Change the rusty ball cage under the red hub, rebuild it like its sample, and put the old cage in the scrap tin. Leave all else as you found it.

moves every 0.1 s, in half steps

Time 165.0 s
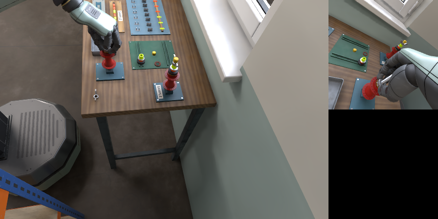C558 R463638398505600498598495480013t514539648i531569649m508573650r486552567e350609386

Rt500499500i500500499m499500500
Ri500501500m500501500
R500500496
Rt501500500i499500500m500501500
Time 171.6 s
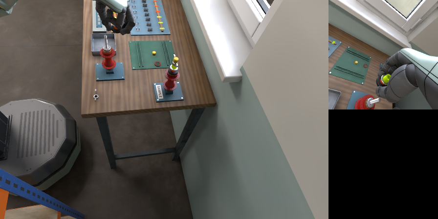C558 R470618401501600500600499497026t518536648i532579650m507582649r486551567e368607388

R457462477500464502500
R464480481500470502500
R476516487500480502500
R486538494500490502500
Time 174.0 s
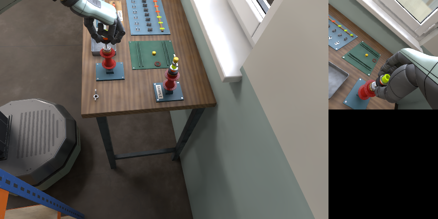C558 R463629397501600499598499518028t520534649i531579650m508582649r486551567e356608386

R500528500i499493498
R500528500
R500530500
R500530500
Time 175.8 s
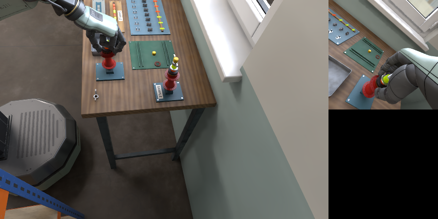C558 R463639398501600499598499518035t520530649i531583650m508585649r486551568e352609385

Rt500494500i499505500m500504501r500497507
Rt500497500m500501501r500497508
R500496500r500499507
R500482500r500500505
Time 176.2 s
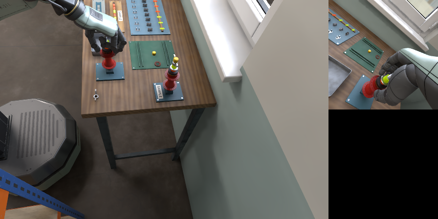C558 R463638398501600499598499518042t520526649i531587650m508587650r486548577e352609385

R500464500
R500442500r500500502
R500430500
R500438500
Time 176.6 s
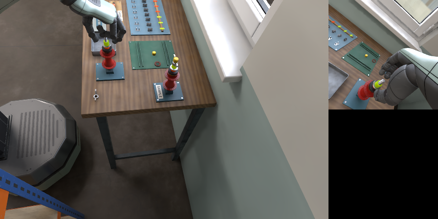C558 R463625398502600499598498518042t520526649i531587650m508587650r486548579e356608386

R500454500
R500474500
hold
hold
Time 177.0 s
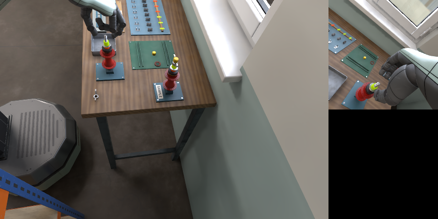C558 R463621398501600499598499518042t520526649i531587650m508587650r486548579e360608386

hold
Rt500499501i500502501m500499500
Rt499491502i498511503m499490496
Rt500477502i495525502m498474475
Rt500468499i492530498m499467452
Rt501472497i493525496m501478453
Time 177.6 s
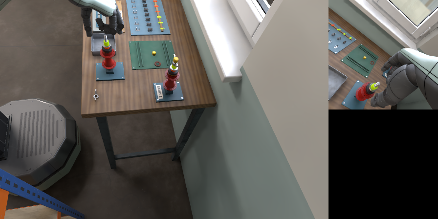C558 R463621398501600499598499518063t519503651i526612652m506559622r486548579e360608386

Ri494513496m501493472
Rm501500487
hold
Rm500501496
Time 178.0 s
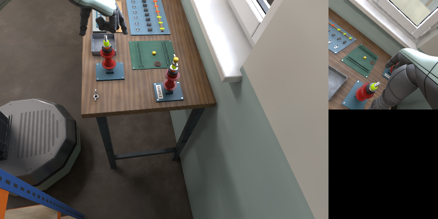C558 R463621398501600499598499518082t520488648i520624648m508552591r486548579e360608386

hold
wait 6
R500502498t500504501i500498501
R498506488t500507501i500489502
R493512476498500500500t500510501i500486502
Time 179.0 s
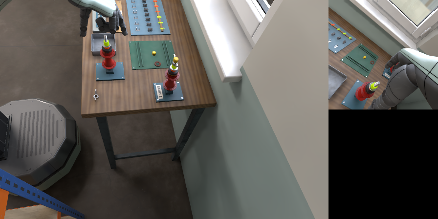C558 R463621396501600499598499518076t520492649i520621649m508553589r486548579e359608386

R491516468496502500500t500510500i500486501
R491520464496502500500t499510500i500489500
R491520464496500500500t499510500i500490497
R491520464494500500500t500510499i500490491
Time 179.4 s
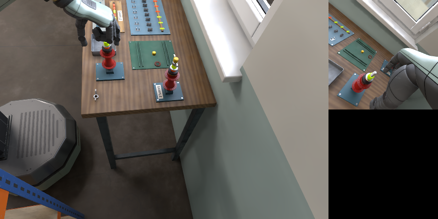C558 R461625389501600496599499517054t519505649i520603649m508553589r486548579e356609385

R491520464494502500500t500510494i501490487
R491520464t501510487i502491484
R491520464496502498500t502510483i502492489
R491520464494502498500t502508486i502491495
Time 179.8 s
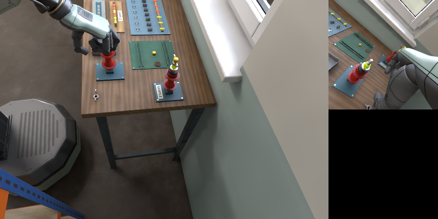C558 R459630381502600493599500516033t521519636i522589631m508553589r486548579e352609385

R491518464494500500500t501509492i501492499
R489520464494500500500t500509497
R491524466t500499500i500499499
R491526468496502500500t500500499i500497498m500500498r500500498
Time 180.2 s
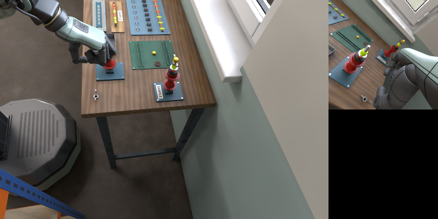C558 R457634373502599490599500516020t522528629i523582630m508553589r486548579e349609385

R493528472t500497500i500499500m500499500r500500501
R493532474496500500500t500502500m500500501r500500501
R494536480496500500500t501504500
R496538484t500505500
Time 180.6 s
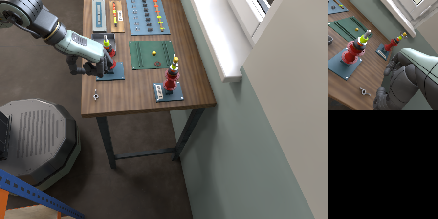C558 R456641367502599487599500515020t522528629i523581630m508553590r486548580e346609386

R498540490t500502500i500498500
R500542494t500504498i501494498m500500497r500500497
R500542496t500502500i500501500m500499500r501500500
R498542500i500502501m500500501r500500501
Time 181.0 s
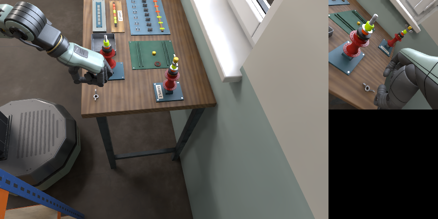C558 R456651365502599487599500515014t522532628i524578629m508552588r487548578e344609386

R498542500
R500542500
R500538500
R500532500
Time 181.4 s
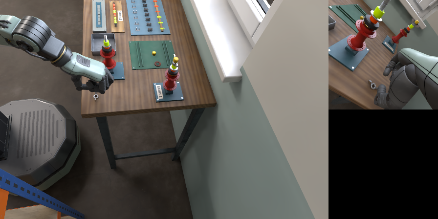C558 R456660365501599487599501515015t522532629i523580631m508553590r486549580e343609387

R500518500
R500506500
hold
R500500500498500500500
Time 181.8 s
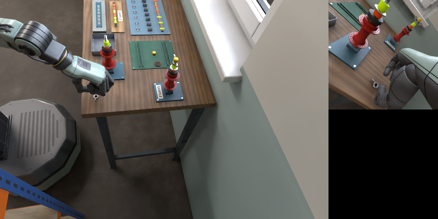C558 R456662365502599487599500515015t522532629i523580631m508553590r486549580e343609387

hold
hold
R498510500
R498524498
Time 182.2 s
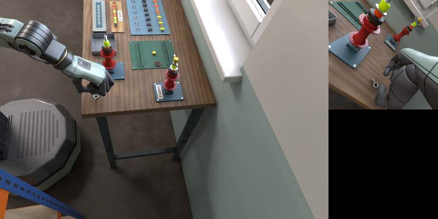C558 R456663365502599486599500515015t522532629i523580631m508553590r486549580e343609387

R498536498500502500500
R500540498
R500534500
R500522500
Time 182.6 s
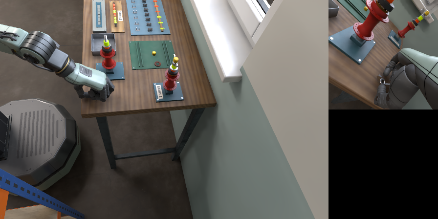C558 R455671365501599486599501514015t522532629i523580631m508553590r486549580e343609387

hold
hold
Rt500502500i500499500
Rt500505500i500495500
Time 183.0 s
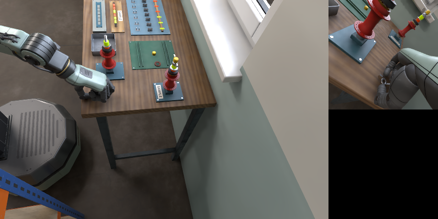C558 R456672365502599486599500514014t522533629i523580630m508553590r486549580e343609387

hold
Ri500496501
R498502500i500496501
Rt500501500i501496501
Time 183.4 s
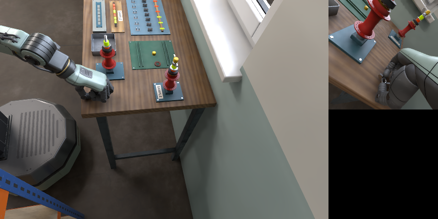C558 R456672365502599486599500514007t522537629i524574630m508553590r486549580e343609387

Rt500502500i501495500
Rt500503500i501495500
Rt500499500i499500500
Rt500501498i500499499m500500498r500500498
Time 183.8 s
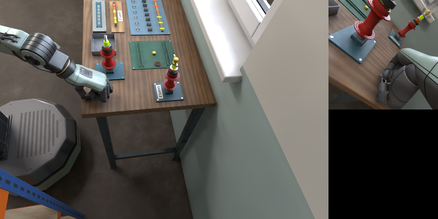C558 R456672365502599486599500514006t522538629i524572630m508553590r486549580e343609387

Rt501504497i501497498m500499496r500500496
Ri501496498
R498498500t501505499i501495499m500500496r500500496
R498484500m500500496r500500497
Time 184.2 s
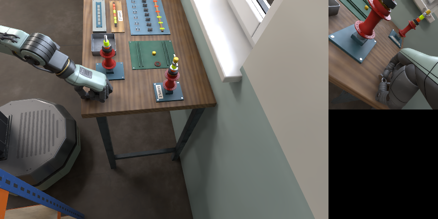C558 R455672365501599486599501514004t523539628i525571630m508552585r486549575e342609387

R500462500t500503499i500497499m500500496r500500497
R502434500t500501500i500498499m500500496r500501497
R502412500r500501497
R502402504500498500500m500501498r500501498
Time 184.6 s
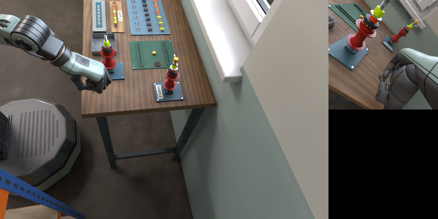C558 R455656365502599486599500514004t522538629i524571630m508552580r486550571e342609387

R502400510502496500500t500503499i500497499r500501499
R509402524502492502500i500497498m500501498r500501499
R513410540500486502500t500504498i500496498m500501498r500501498
R517422560500480502500t501505498i501496498m500501498r500501498
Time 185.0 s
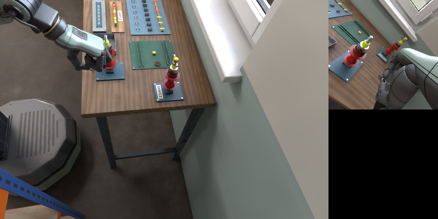C558 R457636371503599486598500522005t522539628i524571630m508554578r486551569e347609385

R522434574500476500500i501495498m500500498r500501498
R524442582500472500500
R524448584502470502500t501506498i501494497
R526454583502472502500r500500499
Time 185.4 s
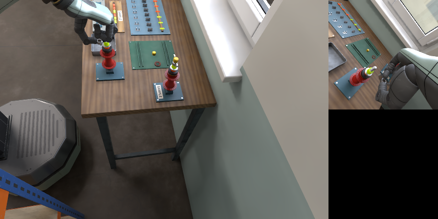C558 R462623389506599487591500541004t523539628i524571630m508554576r486552568e357608385

R524466578502474500500
R515496548502484500500
R504522516502494500500
R498522502t500505499i501495498
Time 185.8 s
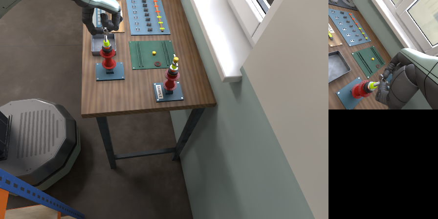C558 R464624398506599488587501550004t523539628i524571630m508554576r486552567e362608385

Rt500503499i501496498r500500501
Rt500502499i500497499m500500502r500499502
Rm500500503r500499503
hold
